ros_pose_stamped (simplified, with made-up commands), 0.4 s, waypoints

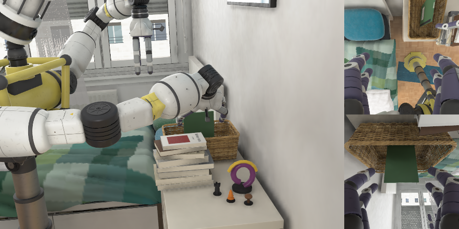R 708 387 222, -27 69 -67, -93 -36 0, 172, tips 29 -99 234, 29 99 235, -29 99 235, -29 -99 235. L 402 516 431, 0 0 -100, 33 -94 0, 202, tips 29 117 235, 29 -117 234, -29 -117 234, -29 117 234. Camera 1059 -1249 763, -27 91 -30, 96 27 -6
right_pose: {position: {x: 0.7082, y: 0.3866, z: 0.2217}, orientation: {x: -0.754, y: 0.516, z: 0.336, w: 0.229}}
right_gripper: {position: 0.1717}
right_thumb: {thumb_x: 0.0295, thumb_y: -0.0987, thumb_z: 0.2344}
right_index: {index_x: 0.0295, index_y: 0.0986, index_z: 0.2348}
right_middle: {middle_x: -0.0295, middle_y: 0.0986, middle_z: 0.2348}
right_ring: {ring_x: -0.0295, ring_y: -0.0987, ring_z: 0.2348}
left_pose: {position: {x: 0.4017, y: 0.5162, z: 0.4307}, orientation: {x: 0.986, y: 0.167, z: 0.000, w: 0.000}}
left_gripper: {position: 0.2017}
left_thumb: {thumb_x: 0.0295, thumb_y: 0.1169, thumb_z: 0.2345}
left_index: {index_x: 0.0295, index_y: -0.1169, index_z: 0.2345}
left_middle: {middle_x: -0.0295, middle_y: -0.1169, middle_z: 0.2345}
left_ring: {ring_x: -0.0295, ring_y: 0.1169, ring_z: 0.2345}

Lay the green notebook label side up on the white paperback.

right_pose: {position: {x: 0.6995, y: 0.4117, z: 0.1888}, orientation: {x: -0.752, y: 0.518, z: 0.334, w: 0.233}}
right_gripper: {position: 0.1723}
right_thumb: {thumb_x: 0.0295, thumb_y: -0.0989, thumb_z: 0.2344}
right_index: {index_x: 0.0295, index_y: 0.0990, index_z: 0.2348}
right_middle: {middle_x: -0.0295, middle_y: 0.0990, middle_z: 0.2348}
right_ring: {ring_x: -0.0295, ring_y: -0.0990, ring_z: 0.2348}
left_pose: {position: {x: 0.4018, y: 0.5166, z: 0.4304}, orientation: {x: 0.986, y: 0.167, z: 0.000, w: 0.000}}
